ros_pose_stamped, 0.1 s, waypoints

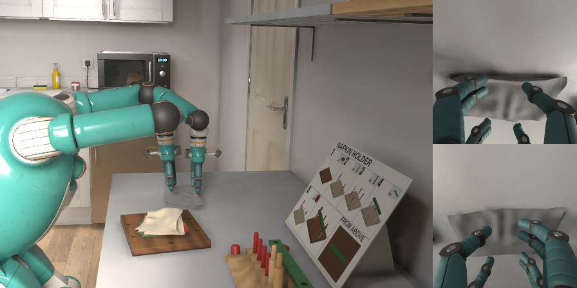R 463 80 47, 11 -1 -99, 7 100 0, 44, tips 0 -31 146, 12 30 147, -12 30 146. L 553 73 40, 0 1 -100, -7 -100 -1, 58, tips 0 38 146, 12 -37 146, -12 -37 147. Base. Camera 305 -1546 559, 19 96 -22, 98 -18 3
right_pose: {position: {x: 0.4625, y: 0.0796, z: 0.0472}, orientation: {x: 0.037, y: 0.998, z: -0.002, w: 0.055}}
right_gripper: {position: 0.0436}
right_thumb: {thumb_x: 0.0000, thumb_y: -0.0308, thumb_z: 0.1457}
right_index: {index_x: 0.0115, index_y: 0.0298, index_z: 0.1466}
right_middle: {middle_x: -0.0115, middle_y: 0.0299, middle_z: 0.1465}
left_pose: {position: {x: 0.5532, y: 0.0727, z: 0.0396}, orientation: {x: -0.999, y: 0.035, z: 0.000, w: 0.005}}
left_gripper: {position: 0.0576}
left_thumb: {thumb_x: 0.0000, thumb_y: 0.0381, thumb_z: 0.1458}
left_index: {index_x: 0.0115, index_y: -0.0367, index_z: 0.1465}
left_middle: {middle_x: -0.0115, middle_y: -0.0366, middle_z: 0.1465}
base: {forward: 0.0000, left: 0.0000, turn_left: 0.000}

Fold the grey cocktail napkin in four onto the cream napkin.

right_pose: {position: {x: 0.4630, y: 0.0805, z: 0.0412}, orientation: {x: 0.040, y: 0.998, z: 0.001, w: 0.054}}
right_gripper: {position: 0.0433}
right_thumb: {thumb_x: 0.0000, thumb_y: -0.0309, thumb_z: 0.1456}
right_index: {index_x: 0.0115, index_y: 0.0302, index_z: 0.1470}
right_middle: {middle_x: -0.0115, middle_y: 0.0303, middle_z: 0.1470}
left_pose: {position: {x: 0.5472, y: 0.0713, z: 0.0264}, orientation: {x: -0.999, y: 0.034, z: 0.001, w: 0.005}}
left_gripper: {position: 0.0583}
left_thumb: {thumb_x: 0.0000, thumb_y: 0.0376, thumb_z: 0.1458}
left_index: {index_x: 0.0115, index_y: -0.0361, index_z: 0.1464}
left_middle: {middle_x: -0.0115, middle_y: -0.0369, middle_z: 0.1466}
base: {forward: 0.0000, left: 0.0005, turn_left: 0.000}
